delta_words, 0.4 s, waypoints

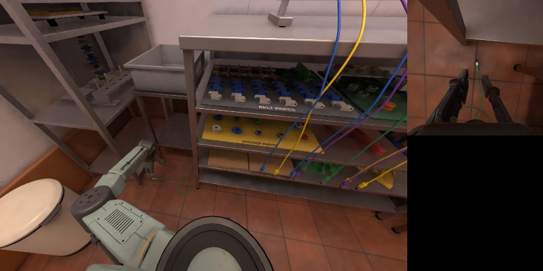R -344 793 470, -17 99 2, 9 0 100, 28. Base. Head 10 45. Camera 938, 0 71 71, 100 0 0

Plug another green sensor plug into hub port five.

R down 34 B500500500 E500500
